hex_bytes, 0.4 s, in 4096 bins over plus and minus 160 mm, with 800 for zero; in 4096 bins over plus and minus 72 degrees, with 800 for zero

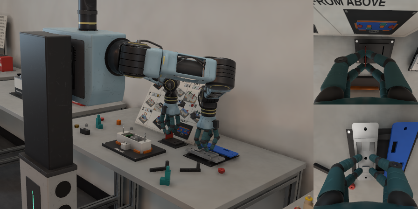R 220 548 1491, 0 100 0, 74 0 67, 14, tips 19 -15 131, 19 15 131, -19 15 131, -19 -15 131. L 78 548 1684, 0 100 1, 68 0 -74, 0, tips 18 6 130, 19 -7 131, -19 -8 130, -19 5 130. Base. Camera 1422, 1 25 97, 100 -4 0

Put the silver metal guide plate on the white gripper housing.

800800800800800800DF880080080080080080080080080080080080054E8205B37FE7EF800FFF8007DE7E880082F7D98008347D48007DE7E4800800800
